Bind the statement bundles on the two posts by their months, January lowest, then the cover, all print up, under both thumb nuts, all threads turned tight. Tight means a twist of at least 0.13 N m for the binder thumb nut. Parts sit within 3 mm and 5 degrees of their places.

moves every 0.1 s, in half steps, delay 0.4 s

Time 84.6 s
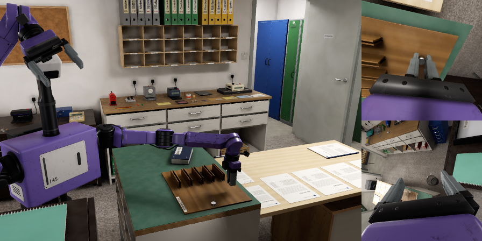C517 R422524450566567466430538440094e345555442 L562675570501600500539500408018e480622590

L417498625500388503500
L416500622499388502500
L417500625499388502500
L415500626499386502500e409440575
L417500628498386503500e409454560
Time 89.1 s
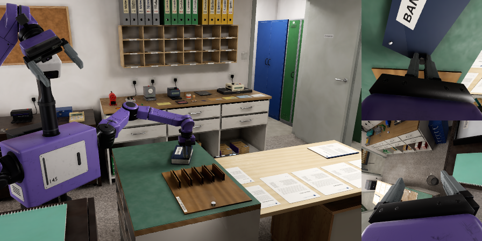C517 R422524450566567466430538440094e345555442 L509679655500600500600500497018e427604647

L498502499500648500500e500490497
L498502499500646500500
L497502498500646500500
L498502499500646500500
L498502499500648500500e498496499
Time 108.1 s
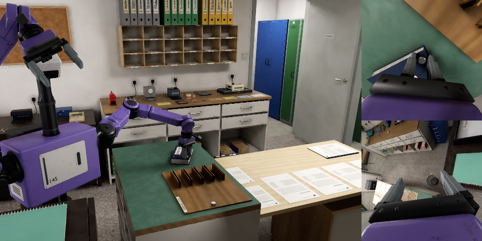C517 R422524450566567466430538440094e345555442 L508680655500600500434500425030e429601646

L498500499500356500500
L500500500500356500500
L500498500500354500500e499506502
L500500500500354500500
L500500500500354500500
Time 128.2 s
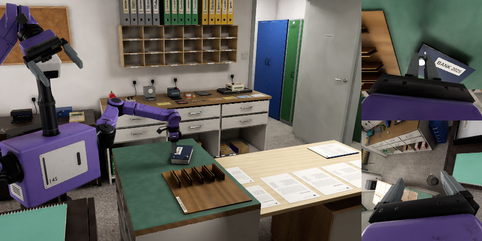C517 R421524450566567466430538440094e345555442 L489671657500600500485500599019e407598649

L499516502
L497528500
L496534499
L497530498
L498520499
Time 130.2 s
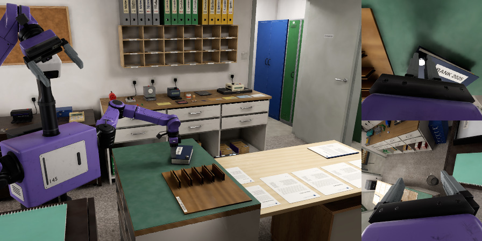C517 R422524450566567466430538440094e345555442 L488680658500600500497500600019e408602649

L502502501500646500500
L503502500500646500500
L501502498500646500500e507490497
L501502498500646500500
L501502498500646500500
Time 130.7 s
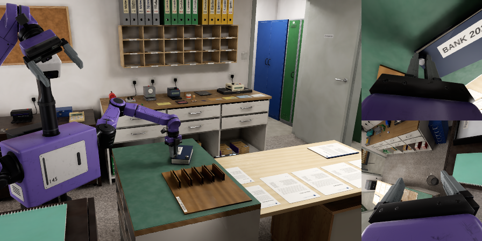C517 R422524450566567466430538440094e345555442 L489680659500600500592500539019e409598649

L502502497500646500500e504494498
L501502496500644500500
L501502496500644500500e505490496
L498502496500646500500
L498502496500646500500
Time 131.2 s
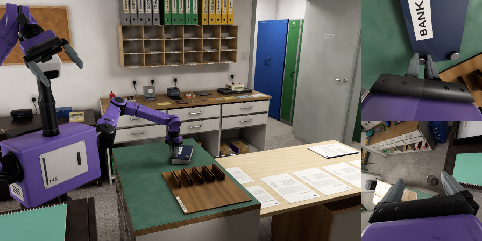C517 R422524449566567466430538440094e345555442 L489680659500600500575500434019e411597648

L498502496500646500500e501492498
L498502496500646500500
L497502498500646500500
L495502496500646500500e500492497
L496502499500644500500
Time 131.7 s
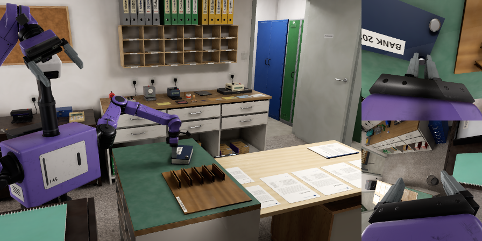C517 R422524449566567466430538440094e345555442 L490680658500600500486500401019e411596648

L496502499500644500500
L496502499500644500500
L494502501500646500500e498496499
L496502502500646500500
L496502502500638500500
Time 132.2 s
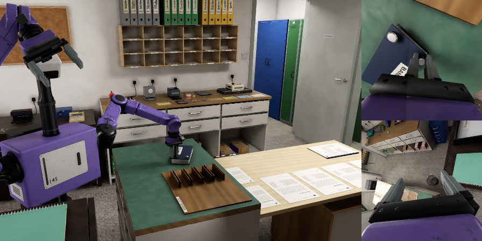C517 R422524449566567466430538440094e345555442 L489680657500600500402500480019e411594647

L497502500500596500500
L497502500500548500500
L500502500500514500500
hold
hold
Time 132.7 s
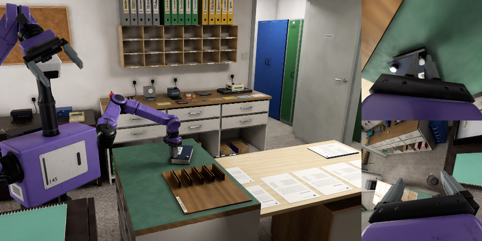C517 R422524449566567466430538440094e345555442 L488680657500600500428500569019e411593647

L500500500500450500511e504494498
L502498501500400500500
L503496500500362500500
L503496500500354500500e500500500
L502498501500354500500
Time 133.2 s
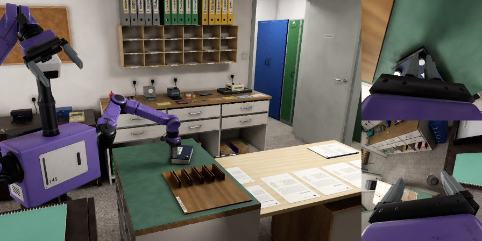C517 R422524449566567466430538440094e345555442 L488680658500600500433500574030e411593647

L500500503500354500500
L500500503500354500500e496506502
L500500500500354500500
L500500500500354500500e497502500
L500500500500356500500
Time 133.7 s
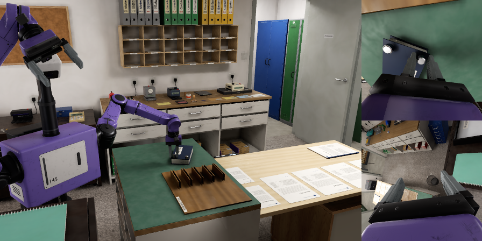C517 R422524450566567466430538440094e345555442 L489679658500600500401500487030e412593647

L500500500500356500500
L500498500500354500500e496506502
L500500500500354500500
L499500502500354500500e497500500
L500500500500354500500
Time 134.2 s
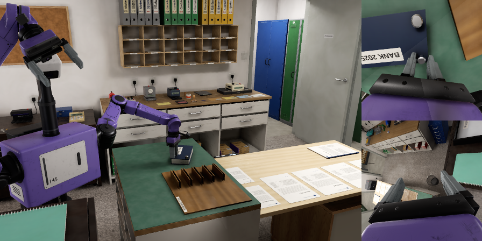C517 R422524450566567466430538440094e345555442 L489679658500600500468500405030e411595648

L498498499500354500500
L498500499502354501500e496508502
L500500500500354500500
L500500500500356500500e502504501
L500500500500356500500
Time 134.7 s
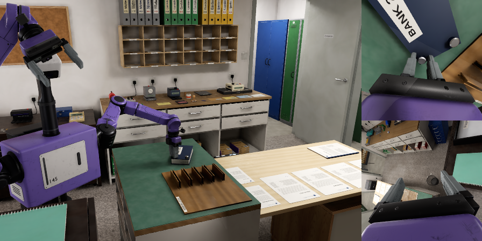C517 R422524450566567466430538440094e345555442 L489679658500600500578500438030e410596648

L500500500500354500500
L500500500500354500500
L500500500500354500500e500512503
L500500500499370502479
L500500500499452502500
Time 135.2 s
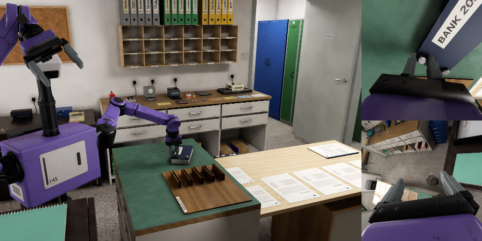C517 R422524450566567466430538440094e345555442 L489679658500600500591500542030e409598649

L500500500500548500500e501492498
L500500500500618500500
L500500500500642500500
L498500499500644500500e502488497
L498500499500646500500
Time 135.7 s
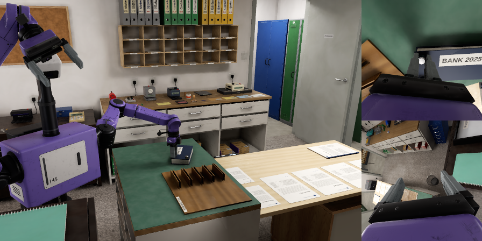C517 R422524450566567466430538440094e345555442 L489679658500600500542500591019e409600649

L498500499500644500500
L498500499500644500500e504492498
L498500499500644500500
L498500499500646500500
L498500499500646500500e502490497
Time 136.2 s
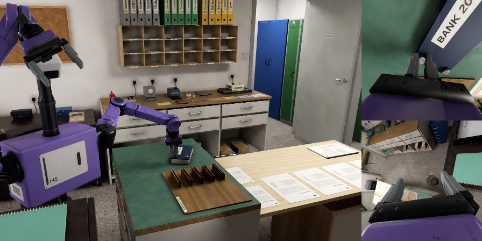C517 R422524450566567466430538440094e345555442 L489679658500600500600500496019e410597648

L498500499500646500500
L498500499500644500500
L498500499500644500500e502490497
L498500499500644500500
L500500500500646500500
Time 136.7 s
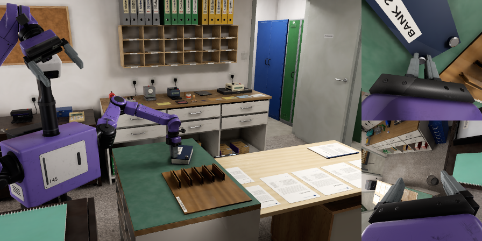C517 R422524450566567466430538440094e345555442 L489679658500600500542500409019e411595648

L500500500500646500500
L500500500500644500500e501494498
L500500500500644500500
L500500500500644500500
L500500500500646500500e501496498
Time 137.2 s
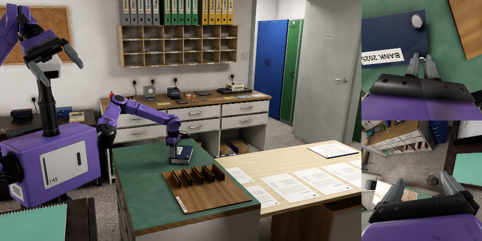C517 R422524449566567466430538440094e345555442 L489680658500600500437500422019e411595648

L500500500500644500500
L500500500500644500500
L500500500500636500500e501496498
L500500500500596500500
L500500500500550500500
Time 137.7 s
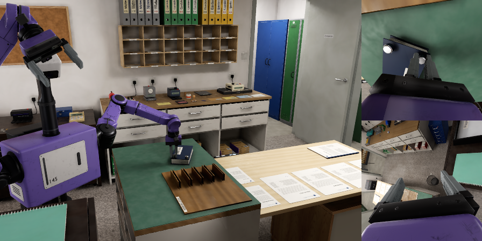C517 R422524450566567466430538440094e345555442 L489680658500600500400500510019e411594647

hold
hold
hold
L500500500500450500511
L500498500500400500500e500500500
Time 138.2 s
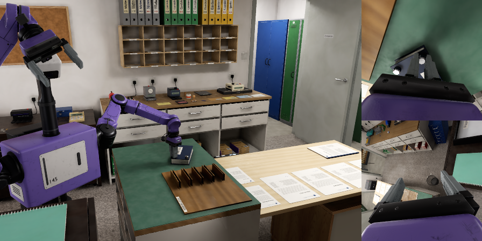C517 R422524450566567466430538440094e345555442 L489680658500600500434500575019e412593647

L500498500500362500500
L500498500500356500500
L500500500500354500500e499504502
L500500500500354500500
L500500500500354500500e500500500
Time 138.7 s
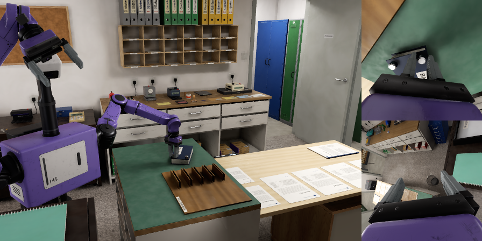C517 R422524450566567466430538440094e345555442 L489679658500600500412500548030e411593647

L500500500500354500500
L500500500500354500500
L500500500500354500500e494502501
L500500500501356498500
L500498500500356500500
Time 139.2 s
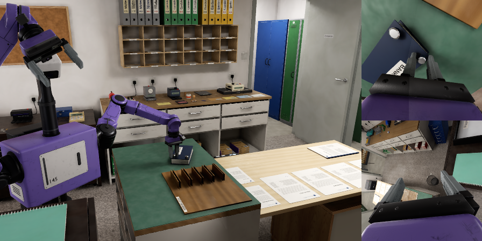C517 R422524450566567466430538440094e345555442 L489679658500600500418500443030e411594647

L500498500500354500500e497502500
L500498500500354500500
L498500499500354500500
L500500497500354500500
L500500500500354500500e499506502
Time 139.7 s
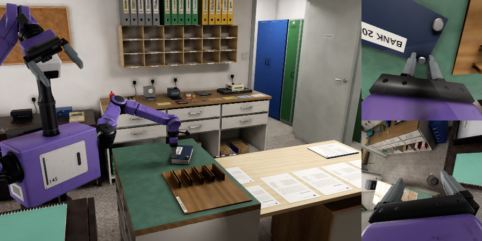C517 R422524450566567466430538440094e345555442 L489679658500600500526500403030e411595648

L500500500500354500500
L500500500500356500500
L500500500500356500500e500508503
L500500500499354502500
L500500500499354502500
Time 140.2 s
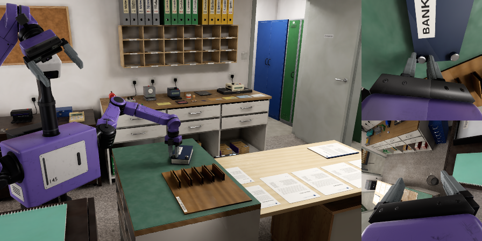C517 R422524450566567466430538440094e345555442 L489679658500600500598500481030e410597648

L500500500500354500500e496510502
L500500500500370500479
L498500499500454500500
L500500500500548500500
L500500500500618500500e502486497
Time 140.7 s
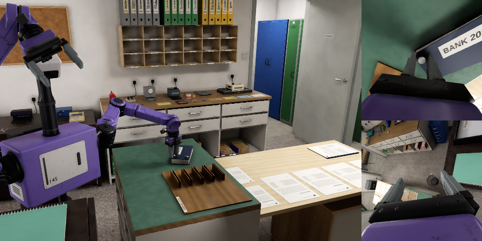C517 R422524450566567466430538440094e345555442 L489679658500600500569500572030e409599649

L500500500500642500500
L500500500500646500500
L500500500500646500500
L500500500500646500500e505488496
L500500500500646500500
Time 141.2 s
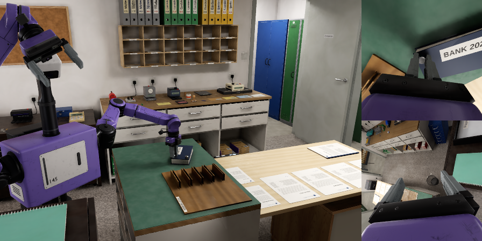C517 R422524450566567466430538440094e345555442 L489679658500600500579500561019e409598649

L500500500500646500500
L500500500500646500500e502490497
L500500500501646498500
L500500500501646498500
L500500500501646498500e501492498
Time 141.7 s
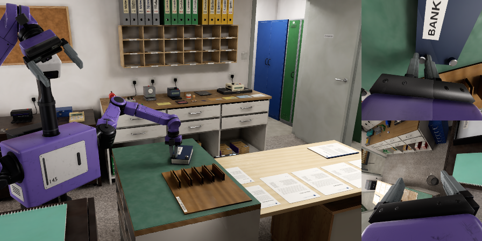C517 R422524449566567466430538440094e345555442 L489679658500600500590500456019e410597648

L500500500500646500500
L500500500500646500500
L500500500500644500500
L500500500500644500500e504494498
L501500498500646500500
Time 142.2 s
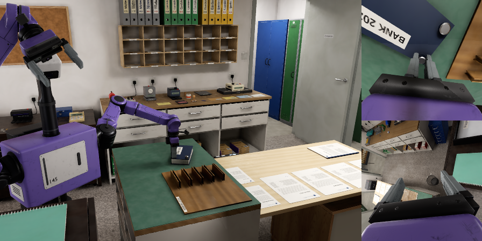C517 R422524450566567466430538440094e345555442 L489680658500600500511500401019e410595648

L501500498500646500500
L501500498500646500500e501496498
L500500500500646500500
L500500500500646500500e502492497
L500500500500646500500
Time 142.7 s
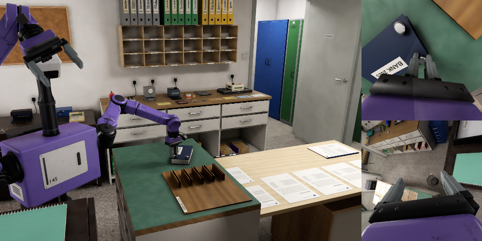C517 R422524450566567466430538440094e345555442 L489680658500600500416500446019e411594647

L500500500500638500500
L498500499500596500500
L498500499500548500500
hold
hold
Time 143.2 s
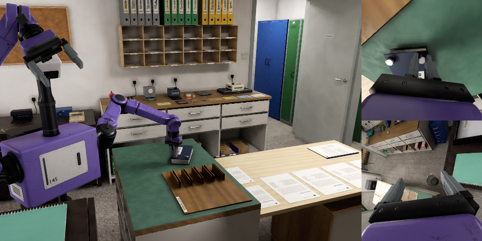C517 R422524450566567466430538440094e345555442 L489680658500600500420500560019e412593647

hold
L500500500500452500511e501496498
L500500500500402500500
L500498500500364500500e500498500
L500498500500356500500
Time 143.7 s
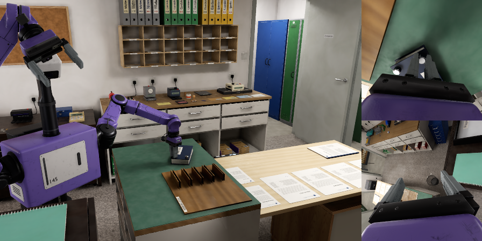C517 R422524450566567466430538440094e345555442 L489680658500600500434500575019e412593647

L500500500500354500500
L500500500500354500500e497502500
L500500500500354500500
L500498500501354498500
L498500499500354500500e497502500
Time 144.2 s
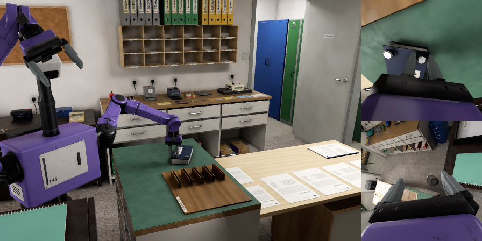C517 R422524450566567466430538440094e345555442 L489680658500600500400500495030e412594647

L498500499500354500500
L500500500500354500500
L501500498500354500500
L500500500500354500500e499504502
L500500500500354500500
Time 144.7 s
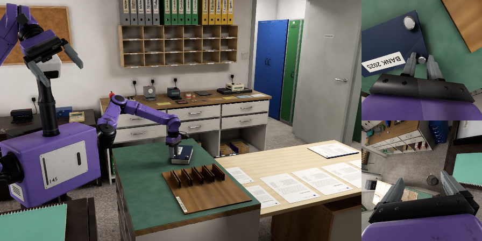C517 R422524450566567466430538440094e345555442 L489680658500600500451500413030e411594648

L500498500500354500500
L500498500500356500500e499506502
L500500500500356500500
L500500500500354500500
L500500500500354500500e499506502
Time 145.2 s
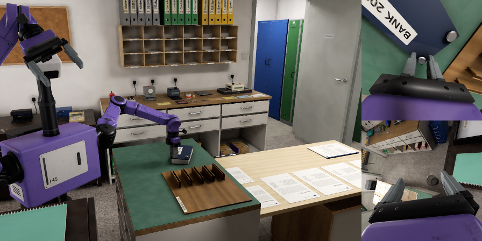C517 R422524450566567466430538440094e345555442 L489680658500600500565500424030e410596648

L500500500500354500500
L500500500499354502500
L500500497499354502500e499506502
L500500500500354500500
L500500500500372500479
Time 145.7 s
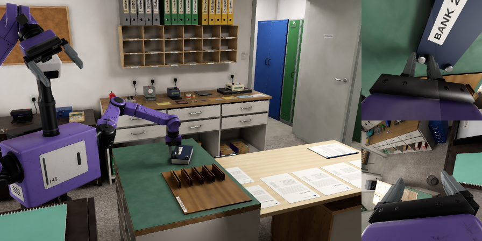C517 R422524450566567466430538440094e345555442 L489680658500600500597499525030e410597648

L500500500500454500500
L498500499500548500500
L498500499500618500500e504490498
L498500499500642500500
L500500500500646500500
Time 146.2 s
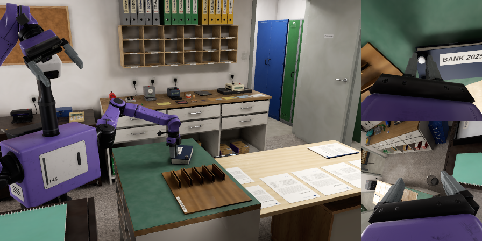C517 R422524450566567466430538440094e345555442 L489680658500600500537500593019e409599649

L500500500500646500500e505488496
L500500500500646500500
L500500500500646500500
L500500500500646500500e504492498
L500500500501646498500
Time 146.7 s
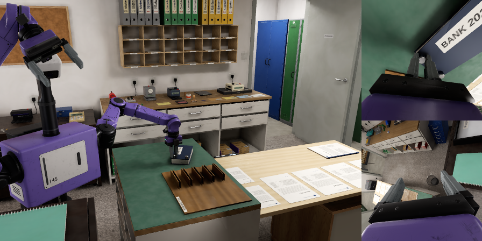C517 R422524449566567466430538440094e345555442 L489680658500600500595500532018e409598649

L500500500501646498500
L500500500501646498500e505488496
L500500500500646500500
L500500500500646500500
L500500500500644500500
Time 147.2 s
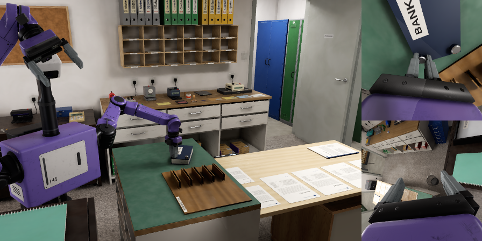C517 R422524450566567466430538440094e345555442 L489680658500600500571500429018e410596648

L500500500500644500500e504494498
L501500498500646500500
L501500498500646500500
L501500498500646500500e501496498
L501500498500646500500
